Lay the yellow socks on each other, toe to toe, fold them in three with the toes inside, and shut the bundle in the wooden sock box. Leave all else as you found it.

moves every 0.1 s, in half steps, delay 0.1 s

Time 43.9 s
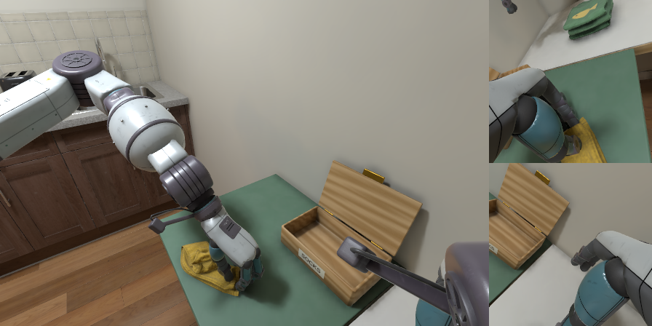C532 R549590281501600499576500565119t521486652i530630654m506630655e474492174 L487632331500600500412500547011t521463653i530431655m506432655e387537420

Li500507499m500506499
Lt501492499i500506498m500503499
Lt502477494i499514494m500507497
Lt504464487i499519490m501510494
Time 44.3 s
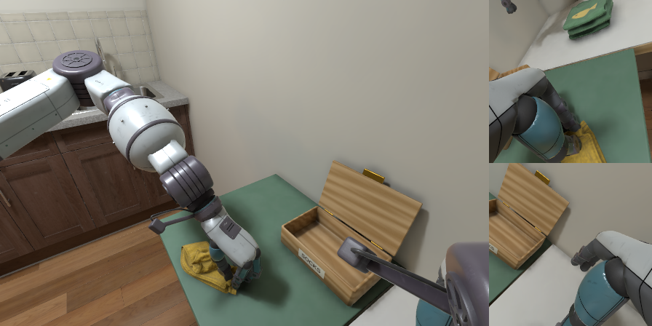C532 R549590281501600499576500565119t521486652i530630654m506630655e474492174 L487632331500600500412499547003t521462653i530441654m506438654e388537420

Lt505460484i498521489m501512494
Li499522488
Li499524488
Lt505463484m502509495
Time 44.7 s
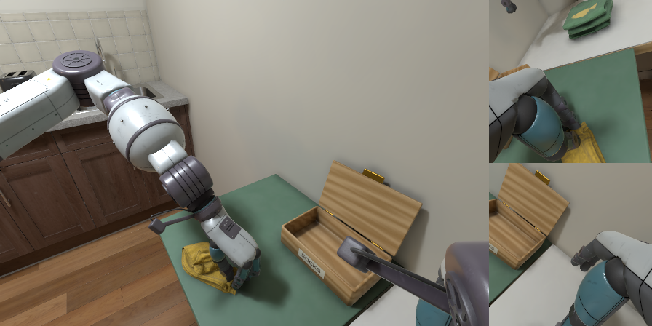C532 R549590281501600499576500565119t521486652i530630654m506630655e474492174 L487632331500600500412499547000t521457653i530439654m505442652e387537420

hold
Lt505463484i498526487m501510495
hold
hold
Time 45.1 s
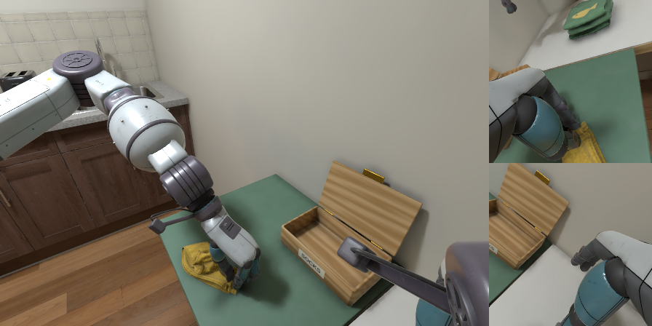C532 R549590281500600499576500565119t521486652i530630654m506630655e474492174 L487632331500600500412500547000t522458653i530439654m509441654e387537420

hold
hold
L488484510496506495500
L477462519492510491500
L467446529490514485500
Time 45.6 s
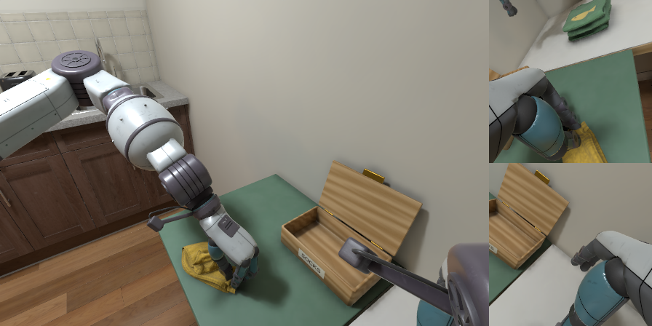C532 R550590281500600499576500565119t521486652i530630654m506630655e474492174 L486630332501600499413502550000t522458653i531439654m509441654e386537420

L461446534489516483500e406506537
L451454542485518481500e389518541
L442466549485520481500
L437478556484520480500
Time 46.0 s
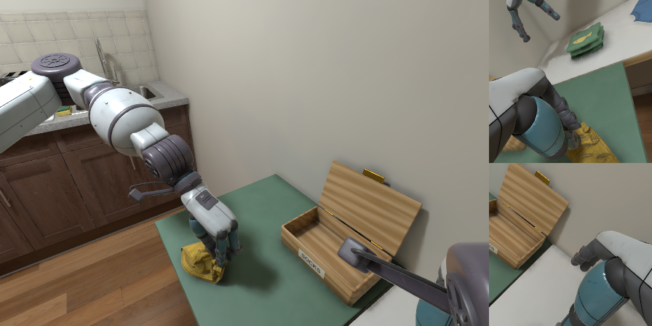C532 R549590281500600500576500565119t521486652i530630654m506630655e474493174 L477620338513599490421517558000t522458653i531439654m509441654e367539428

L436488557483522483500
L442500552485520484500
L450512546487516487500e406594514
L456524538488514492500e425580506
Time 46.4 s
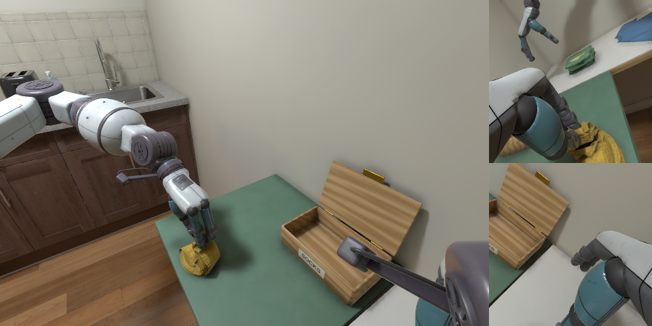C532 R549590281501600499576500565119t521486652i530630654m506630655e474493174 L466617349524595478433533566000t522457653i531439654m509441654e342556435

L461532534489512493500e434574501
L465534530489510493500e446568497
L470530527492508493500e455552495
L480520516
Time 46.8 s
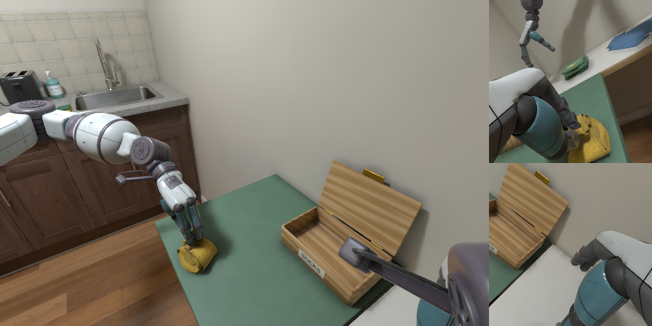C532 R550590281500600499576500565119t521486652i530630654m506630655e474493174 L458623355527591469440541568000t522457653i531439655m509441654e328571435

hold
L500500500500502500500
hold
hold
